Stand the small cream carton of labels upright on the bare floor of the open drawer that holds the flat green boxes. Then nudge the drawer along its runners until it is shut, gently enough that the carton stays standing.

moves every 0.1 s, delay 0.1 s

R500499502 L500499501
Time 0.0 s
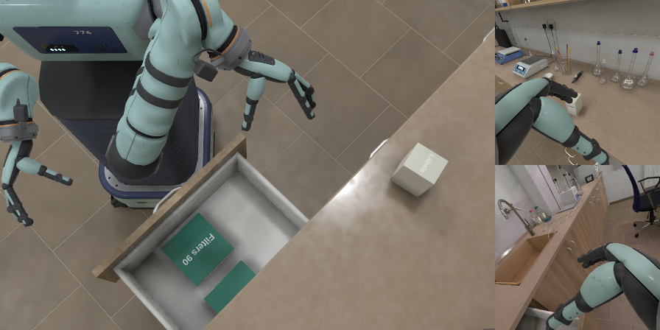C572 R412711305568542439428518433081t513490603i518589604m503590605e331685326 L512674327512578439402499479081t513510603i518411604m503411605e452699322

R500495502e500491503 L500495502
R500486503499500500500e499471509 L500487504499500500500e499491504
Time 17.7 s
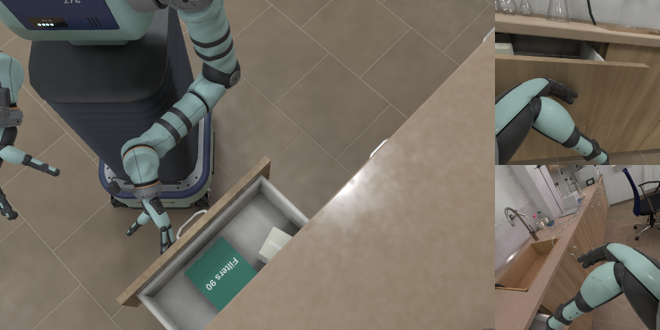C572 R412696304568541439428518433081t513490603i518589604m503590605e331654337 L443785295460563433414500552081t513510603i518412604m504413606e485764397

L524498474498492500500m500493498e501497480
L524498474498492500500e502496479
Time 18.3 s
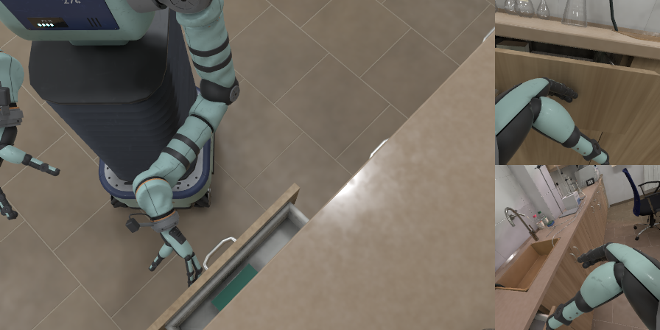C572 R412696305568541439428518433081t513490603i518589604m503590605e332654337 L458785277472561426407500536081t513510603i517413605m504409605e484762385

L523498475499493500500i501496499m500497499
L520498477499493500500i501495498
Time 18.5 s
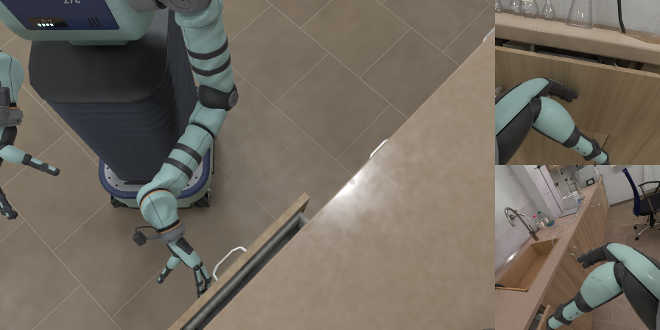C572 R412696305568541439428518433081t513490603i518589604m503590605e332654337 L463785271476560424405500530081t513510603i518413605m504408605e483761380

L518498480500494500500
L515498484500497500500m500502501
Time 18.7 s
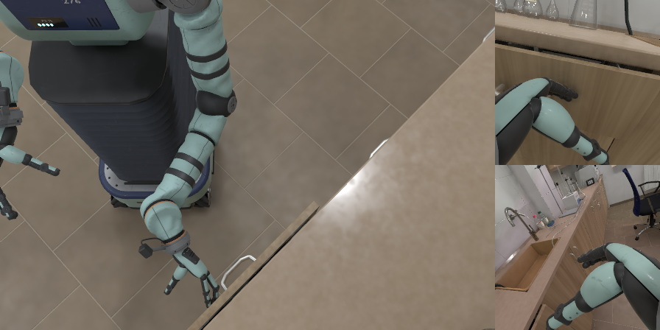C572 R412696305568541439428518433081t513490603i518589604m503590605e332654337 L467785266479560422403500526081t513510603i518413605m504407604e482759375

L512498488i501494497m500503501e506493486
L509498491m500504501e506494489
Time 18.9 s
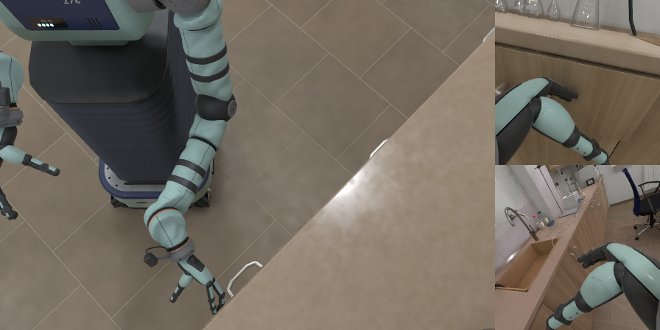C572 R412696305568541439428518433081t513490603i518589604m503590605e332654337 L470785262481560422403500524081t513510603i518413605m504407605e482758372

L508498493i501493497e504495491
L506498494m500501500e503496492
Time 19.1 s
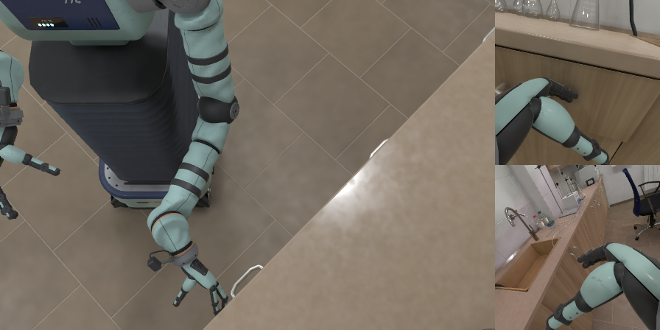C572 R412696305568541439428518433081t513490603i518589604m503590605e332654337 L472785260481560422403500524081t513510603i517413605m504410605e483757370

L505498495i501492497
L503499497i501493497
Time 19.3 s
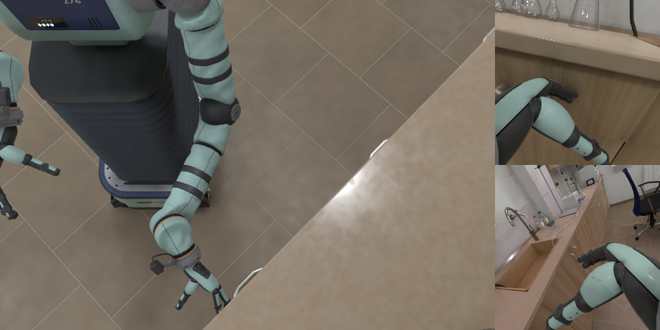C572 R412696305568541439428518433081t513490603i518589604m503590605e332654337 L473785259481560422403500524081t513510603i518411604m504410605e484756368

Li500499500
hold
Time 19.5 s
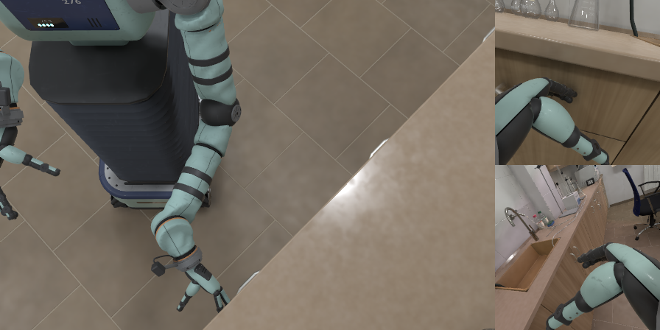C572 R412696305568541439428518433081t513490603i518589604m503590605e332654337 L474785258481560422403500524081t513510603i518410604m504410605e485755368

hold
L492497509i501500500
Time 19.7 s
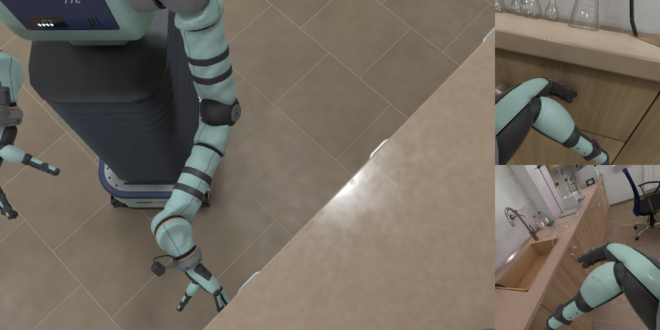C572 R412696305568541439428518433081t513490603i518589604m503590605e332654337 L474785258481560422403500524081t513510603i518410604m504410605e485755368

L483495519
L476491528i500501500
